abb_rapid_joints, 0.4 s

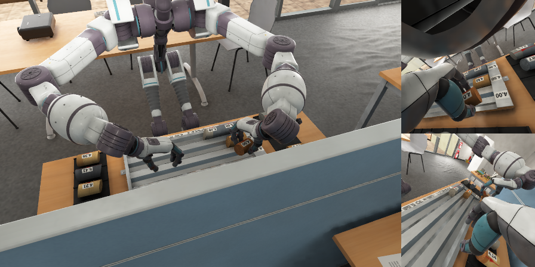R joints 116 47 -83 85 124 -72 -66, 771 -171 98, -2 10 -100, -13 99 10, 49, tips 22 23 153, 30 92 155, 6 92 154. L joints 120 25 -86 59 123 -114 -120, 789 141 107, -9 -5 -99, 94 31 -10, 41, tips 21 -28 153, 30 -88 155, 5 -89 154. Torso joints 340. Base. Camera 1406 -232 873, -67 21 -71, 31 95 -1
T_ROB_R: MoveAbsJ [116.5,47.5,-83.4,84.6,123.7,-71.6,-66.5], vmax, fine, tool0;
T_ROB_R: g_MoveTo 48.6;
T_ROB_R: Set_thumb [21.8,23.3,153.2];
T_ROB_R: Set_index [29.8,92.4,154.9];
T_ROB_R: Set_middle [5.6,92.1,154.4];
T_ROB_L: MoveAbsJ [119.9,25.1,-86.1,58.8,122.7,-114.3,-120.2], vmax, fine, tool0;
T_ROB_L: g_MoveTo 40.6;
T_ROB_L: Set_thumb [21.0,-27.5,152.9];
T_ROB_L: Set_index [29.7,-88.3,154.6];
T_ROB_L: Set_middle [5.5,-88.9,154.4];
Set_torso [340.1];
Set_base [0.0,0.0,0.0];

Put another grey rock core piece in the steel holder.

T_ROB_R: MoveAbsJ [118.2,55.0,-86.4,84.0,115.2,-55.4,-44.6], vmax, fine, tool0;
T_ROB_R: g_MoveTo 48.9;
T_ROB_R: Set_thumb [21.7,22.8,153.2];
T_ROB_R: Set_index [29.8,92.2,154.9];
T_ROB_R: Set_middle [5.6,92.3,154.4];
T_ROB_L: MoveAbsJ [126.7,26.0,-101.2,65.5,125.7,-115.0,-136.2], vmax, fine, tool0;
T_ROB_L: g_MoveTo 26.1;
T_ROB_L: Set_thumb [23.4,-56.4,144.8];
T_ROB_L: Set_index [29.4,-68.5,149.5];
T_ROB_L: Set_middle [5.8,-79.5,151.8];
Set_base [0.1,0.2,0.0];
